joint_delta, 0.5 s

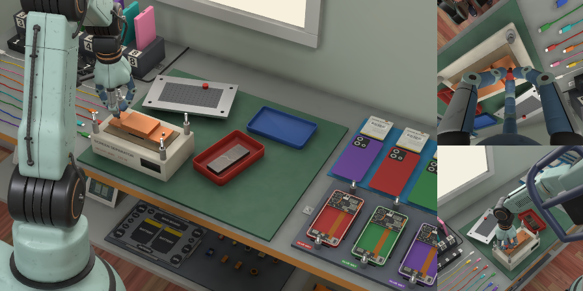R joints -23 10 117 -6 44 -4, 362 159 125, 0 0 -100, 86 51 0, 12, tips 0 -15 146, 12 6 146, -11 7 146. Torso joints 236. Base. Camera -679 -787 1222, 63 40 -66, 52 -85 -2

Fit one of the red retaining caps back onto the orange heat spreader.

R501516508498475502488t500506497i493497497m506496497 B500500500
